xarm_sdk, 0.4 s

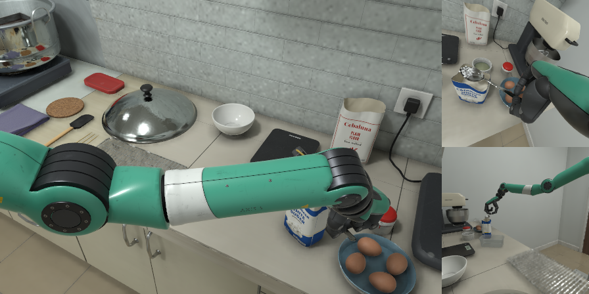R 607 -641 163, 3 11 -99, 79 -61 -4, 0, tips 25 43 133, 28 67 135, 9 55 88. Camera 79 -635 754, 68 37 -63, 48 -87 1
arm.set_servo_cartesian([607.4, -641.3, 162.7, -177.8, -6.0, 52.2])
arm.set_gripper_position(0)
arm.move_thumb(24.6, 43.4, 133.5)
arm.move_index(28.0, 67.1, 135.3)
arm.move_middle(8.5, 54.5, 87.6)

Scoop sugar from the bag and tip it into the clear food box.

arm.set_servo_cartesian([603.6, -627.8, 164.5, -177.6, -6.0, 49.8])
arm.set_gripper_position(2)
arm.move_thumb(25.6, 46.9, 131.6)
arm.move_index(27.7, 64.7, 134.7)
arm.move_middle(8.5, 54.5, 87.9)
